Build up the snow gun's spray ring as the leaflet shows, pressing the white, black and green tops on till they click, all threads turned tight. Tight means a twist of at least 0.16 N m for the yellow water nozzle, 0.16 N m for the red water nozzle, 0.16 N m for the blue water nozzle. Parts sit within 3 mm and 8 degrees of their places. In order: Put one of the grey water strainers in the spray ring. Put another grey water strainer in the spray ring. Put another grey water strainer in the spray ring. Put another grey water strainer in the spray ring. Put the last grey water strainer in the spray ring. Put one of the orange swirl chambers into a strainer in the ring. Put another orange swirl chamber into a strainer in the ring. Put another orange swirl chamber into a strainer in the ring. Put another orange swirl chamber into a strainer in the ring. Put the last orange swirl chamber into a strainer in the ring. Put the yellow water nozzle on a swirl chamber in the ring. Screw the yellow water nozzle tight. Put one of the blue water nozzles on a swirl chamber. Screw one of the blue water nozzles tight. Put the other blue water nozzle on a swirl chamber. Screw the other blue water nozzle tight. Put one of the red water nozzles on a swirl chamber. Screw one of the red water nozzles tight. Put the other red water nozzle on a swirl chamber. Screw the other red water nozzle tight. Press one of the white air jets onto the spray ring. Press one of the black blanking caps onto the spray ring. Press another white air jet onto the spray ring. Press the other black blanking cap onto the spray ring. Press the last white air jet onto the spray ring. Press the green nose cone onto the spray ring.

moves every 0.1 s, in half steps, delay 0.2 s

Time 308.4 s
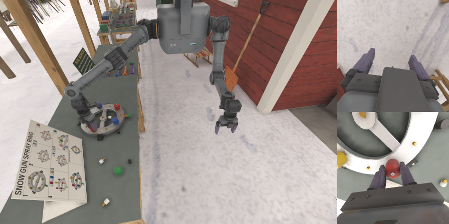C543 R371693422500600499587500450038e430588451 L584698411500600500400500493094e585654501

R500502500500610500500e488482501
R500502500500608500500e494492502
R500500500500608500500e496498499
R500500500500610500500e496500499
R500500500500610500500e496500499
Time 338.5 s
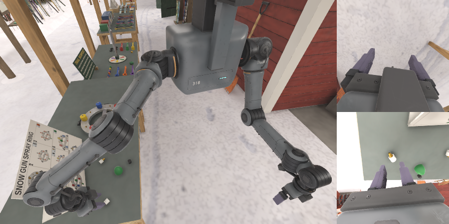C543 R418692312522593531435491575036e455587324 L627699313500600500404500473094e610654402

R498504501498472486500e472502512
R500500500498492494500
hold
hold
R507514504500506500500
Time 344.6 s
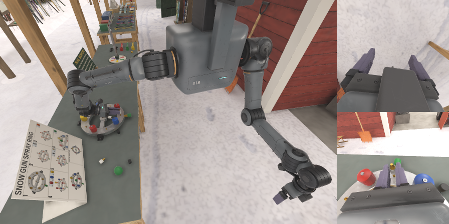C543 R408691458583543536540499408018e401594401 L627699314500600500404500473094e610654402

R498500501500500500500
hold
hold
R500502500
R498506501
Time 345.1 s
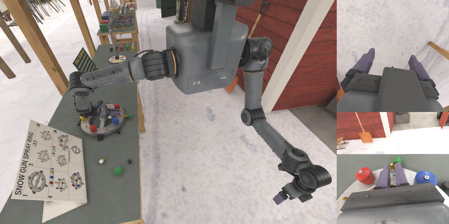C543 R408692458583542536540500408018e401595401 L627698313500600500404500473094e610654402

R498510501
R500514500
R501518498
R500518500
R499518498
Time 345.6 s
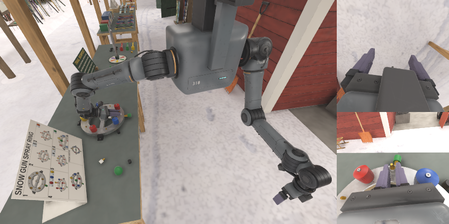C543 R408694458583542536540500408018e402597402 L627698313500600500404500473094e610654402

R501516498
R501518498
R501520498
hold
R501522498
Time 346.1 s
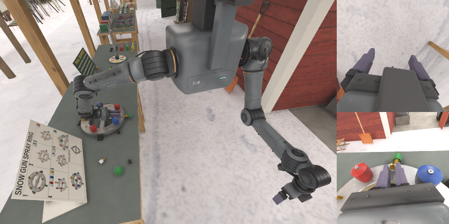C543 R408696458584540536540500408018e403601403 L627699313500600500404500473094e610654402

hold
hold
R501512498
R501502498
R501500498
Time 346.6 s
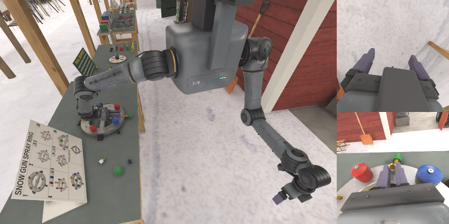C543 R408696458585539536539500408018e403602404 L627699313500600500404500473094e610654402

R499496498
hold
hold
hold
R499496498500500500517
hold
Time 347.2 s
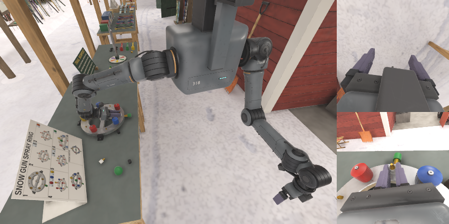C543 R408696458583543536540500408018e402599403 L627698313500600500404500473094e610654402

hold
hold
hold
hold
R501496502
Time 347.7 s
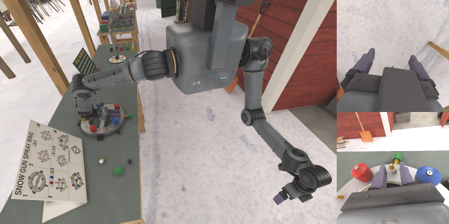C543 R408696457583543536540500408035e402599403 L627698313500600500404500473094e610654402

R500474500
R500452500498500501500
R497444497490496503500
R498446494482492503500
R502448491478490502500e498458465
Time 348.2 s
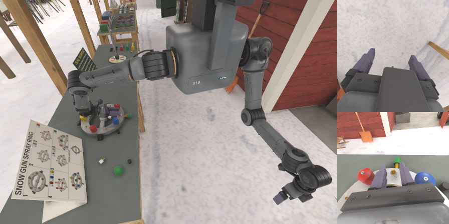C543 R408689458582544536541499409035e401593401 L627698313500600500404500473094e610654402

R505458482466484506500e502474451
R506470469453476510500e507480438
R506484457449472511500e511484432
R507496452451468510500
R507504454451466512500
